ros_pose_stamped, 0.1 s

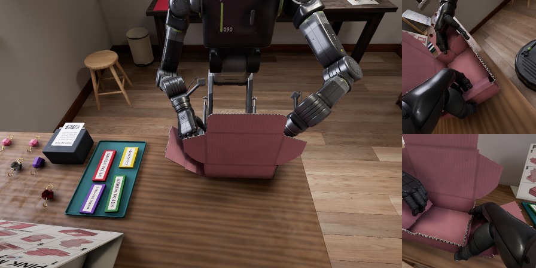R 485 -112 838, 14 56 -82, 99 -6 13, 96, tips 15 -10 124, 23 101 126, 3 106 125, -12 98 121, -28 97 106. L 510 98 825, 0 9 -100, 0 100 9, 35, tips 15 -22 124, 21 -72 125, 4 -73 125, -12 -70 122, -28 -71 109. Base. Camera 1008 -70 1454, -67 -8 -74, -7 100 -4
right_pose: {position: {x: 0.4851, y: -0.1122, z: 0.8378}, orientation: {x: -0.682, y: -0.666, z: -0.257, w: 0.157}}
right_gripper: {position: 0.0960}
right_thumb: {thumb_x: 0.0154, thumb_y: -0.0096, thumb_z: 0.1235}
right_index: {index_x: 0.0226, index_y: 0.1005, index_z: 0.1260}
right_middle: {middle_x: 0.0026, middle_y: 0.1060, middle_z: 0.1246}
right_ring: {ring_x: -0.0120, ring_y: 0.0981, ring_z: 0.1213}
right_little: {little_x: -0.0278, little_y: 0.0972, little_z: 0.1061}
left_pose: {position: {x: 0.5099, y: 0.0975, z: 0.8245}, orientation: {x: -0.002, y: 0.999, z: 0.046, w: 0.001}}
left_gripper: {position: 0.0354}
left_thumb: {thumb_x: 0.0153, thumb_y: -0.0221, thumb_z: 0.1240}
left_index: {index_x: 0.0211, index_y: -0.0720, index_z: 0.1247}
left_middle: {middle_x: 0.0040, middle_y: -0.0730, middle_z: 0.1252}
left_ring: {ring_x: -0.0124, ring_y: -0.0697, ring_z: 0.1218}
left_little: {little_x: -0.0278, little_y: -0.0706, little_z: 0.1092}
base: {forward: 0.0000, left: 0.0000, turn_left: 0.000}

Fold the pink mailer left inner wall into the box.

right_pose: {position: {x: 0.4849, y: -0.1121, z: 0.8365}, orientation: {x: -0.683, y: -0.666, z: -0.254, w: 0.159}}
right_gripper: {position: 0.0949}
right_thumb: {thumb_x: 0.0156, thumb_y: -0.0085, thumb_z: 0.1239}
right_index: {index_x: 0.0208, index_y: 0.1019, index_z: 0.1254}
right_middle: {middle_x: 0.0037, middle_y: 0.1038, middle_z: 0.1251}
right_ring: {ring_x: -0.0120, ring_y: 0.0979, ring_z: 0.1214}
right_little: {little_x: -0.0281, little_y: 0.0990, little_z: 0.1049}
left_pose: {position: {x: 0.5111, y: 0.0985, z: 0.8176}, orientation: {x: -0.002, y: 0.999, z: 0.046, w: 0.000}}
left_gripper: {position: 0.0191}
left_thumb: {thumb_x: 0.0163, thumb_y: -0.0351, thumb_z: 0.1209}
left_index: {index_x: 0.0210, index_y: -0.0668, index_z: 0.1241}
left_middle: {middle_x: 0.0040, middle_y: -0.0706, middle_z: 0.1244}
left_ring: {ring_x: -0.0124, ring_y: -0.0687, ring_z: 0.1216}
left_little: {little_x: -0.0276, little_y: -0.0709, little_z: 0.1092}
base: {forward: 0.0000, left: -0.0001, turn_left: 0.000}
